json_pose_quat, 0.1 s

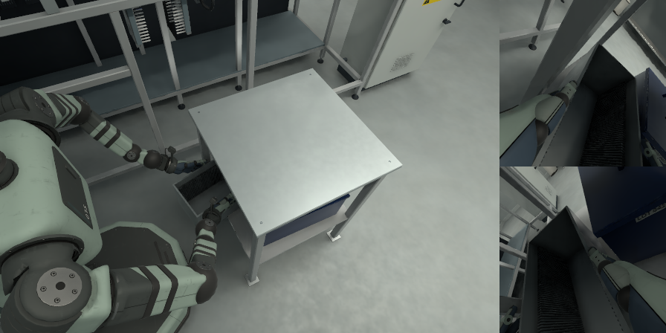R 457 108 168, 7 98 -19, 79 -17 -59, 29, tips 47 87 63, 23 124 76, 4 134 79, -14 125 76. L 440 185 175, 46 -87 -18, -66 -48 58, 29, tips 46 -87 62, 23 -124 78, 4 -133 80, -15 -126 77. Camera 296 -414 1172, 27 47 -84, 89 -46 3
{"right": {"position": [0.457, 0.108, 0.168], "rotation": [0.558, -0.701, -0.320, -0.307], "gripper": 0.029, "thumb": [0.047, 0.087, 0.063], "index": [0.023, 0.124, 0.076], "middle": [0.004, 0.134, 0.079], "ring": [-0.014, 0.125, 0.076]}, "left": {"position": [0.440, 0.185, 0.175], "rotation": [0.484, 0.750, -0.169, 0.419], "gripper": 0.029, "thumb": [0.046, -0.087, 0.062], "index": [0.023, -0.124, 0.078], "middle": [0.004, -0.133, 0.080], "ring": [-0.015, -0.126, 0.077]}}

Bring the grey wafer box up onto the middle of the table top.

{"right": {"position": [0.447, 0.127, 0.177], "rotation": [0.596, -0.674, -0.327, -0.289], "gripper": 0.014, "thumb": [0.046, 0.087, 0.062], "index": [0.022, 0.115, 0.087], "middle": [0.002, 0.120, 0.094], "ring": [-0.017, 0.116, 0.085]}, "left": {"position": [0.439, 0.165, 0.182], "rotation": [0.522, 0.725, -0.180, 0.412], "gripper": 0.014, "thumb": [0.047, -0.088, 0.063], "index": [0.021, -0.113, 0.087], "middle": [0.002, -0.120, 0.094], "ring": [-0.016, -0.115, 0.089]}}
